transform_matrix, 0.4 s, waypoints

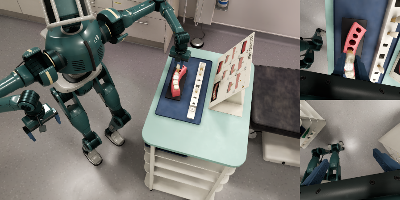R 297 -358 1113, 0 0 -100, 0 -100 0, 110. L 344 436 954, 0 0 -100, 92 38 0, 22. Base. Camera 1002 -447 2122, -41 41 -81, 69 72 1
right matrix: 1.000 0.000 0.000 0.297 0.000 -1.000 -0.001 -0.358 0.000 0.001 -1.000 1.113; gripper: 0.110
left matrix: -0.381 0.925 0.002 0.344 0.925 0.381 0.001 0.436 0.000 0.002 -1.000 0.954; gripper: 0.022
base: 0.000 0.000 0.000

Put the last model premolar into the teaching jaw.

right matrix: 1.000 0.000 0.000 0.297 0.000 -1.000 0.000 -0.358 0.000 0.000 -1.000 1.113
left matrix: -0.381 0.925 0.003 0.345 0.925 0.381 0.001 0.436 -0.001 0.003 -1.000 0.939; gripper: 0.000
